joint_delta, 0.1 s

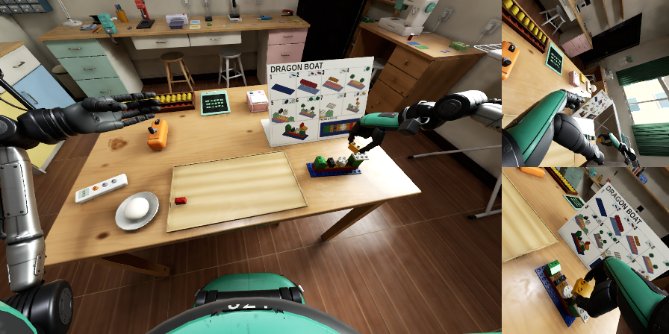R joints 78 84 -78 106 91 -46 -9, 506 -354 134, 1 0 -100, 88 47 0, 14, tips 15 27 124, 15 67 125, 7 45 63, -10 43 56, -22 42 51. L joints 17 27 21 108 97 -76 60, 497 239 299, 0 -99 13, -93 5 37, 96, tips 15 12 123, 21 -106 124, 4 -106 125, -13 -107 122, -28 -104 102. Torso joints 229. Base. Head -2 44. Camera 142 -3 511, 61 -2 -79, -3 -100 0

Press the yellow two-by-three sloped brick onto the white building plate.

R495514501516376502706486t504537484i507464483m500500500r500500500l500500500 B500500500
